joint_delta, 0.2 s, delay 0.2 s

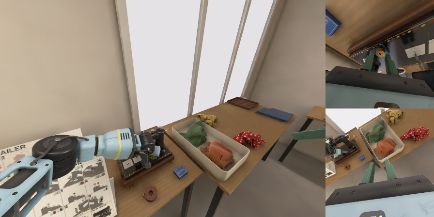R joints 132 96 -89 128 -86 78 22, 376 -409 1249, 66 17 -73, 24 -97 -1, 30. L joints 92 16 -107 73 -112 55 -123, 588 73 892, 37 -8 -93, 20 98 0, 31. Torso joints 508. Base. Camera 118 1 1463, 89 2 -45, 2 -100 0

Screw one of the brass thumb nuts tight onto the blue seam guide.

L489430510436465630830500 B500500500
